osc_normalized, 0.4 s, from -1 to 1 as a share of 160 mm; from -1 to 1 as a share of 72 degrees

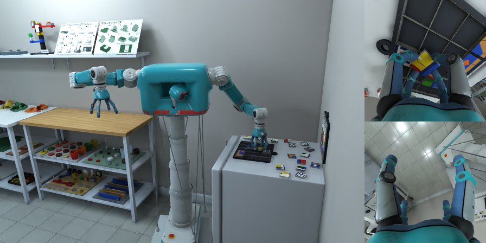R 334 -349 334, 0 0 -100, 0 100 0, 126, tips 0 -73 123, 72 0 123, 0 72 123, -72 0 123. L 110 517 42, 1 0 -100, 84 -55 1, 40, tips 0 25 123, 27 0 123, 0 -28 123, -26 0 123. Base. Camera 1764 307 756, -94 -15 -31, -14 99 -4

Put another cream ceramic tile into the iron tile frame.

[0.000, 0.000, 0.000, 0.000, 0.000, 0.000, -1.00, 0.000, 0.000, 0.000, 0.000, 0.000, 0.000, 0.000, 0.000, 0.000, 0.000, 0.000, 0.000, 0.094, -0.340, -0.003, -0.002, -0.001, 0.225, 0.60, 0.000, 0.000, 0.000, 0.000, 0.000, 0.000, 0.000, 0.000, 0.000, 0.000, 0.000, 0.000, 0.000, 0.000, 0.000]
